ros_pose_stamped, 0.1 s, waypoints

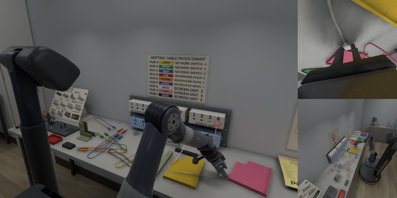R 549 -257 25, 33 -42 -84, 78 62 0, 27. Base. Camera -268 -271 640, 85 45 -29, 46 -89 -1
pose: {position: {x: 0.5485, y: -0.2566, z: 0.0249}, orientation: {x: 0.417, y: 0.865, z: -0.121, w: 0.252}}
gripper: {position: 0.0267}
base: {forward: 0.0000, left: 0.0000, turn_left: 0.000}

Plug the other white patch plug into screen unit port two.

pose: {position: {x: 0.5485, y: -0.2566, z: 0.0169}, orientation: {x: 0.417, y: 0.865, z: -0.121, w: 0.252}}
base: {forward: 0.0000, left: 0.0003, turn_left: 0.000}
